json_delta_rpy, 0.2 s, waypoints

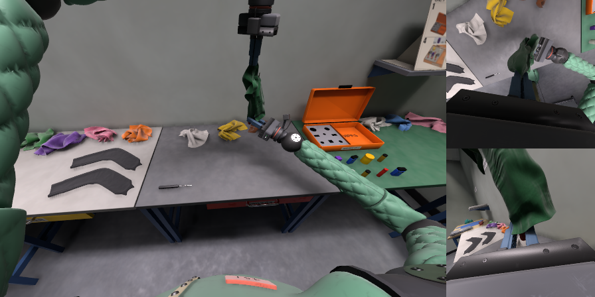R 725 -192 1054, 63 75 21, 76 -64 0, 17. L 706 -166 1299, 0 0 -100, -57 -82 0, 3. Base. Head -5 44. Camera 145 -12 1441, 71 -6 -70, -9 -100 0

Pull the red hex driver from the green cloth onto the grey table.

{"right": {"position": {"x": -0.9, "y": -1.0, "z": -5.8}, "grip": 0.13}, "left": {"position": {"x": 0.0, "y": 0.1, "z": 0.4}, "rotation": {"roll": 0.0, "pitch": -0.1, "yaw": 0.0}, "grip": 0.02}}
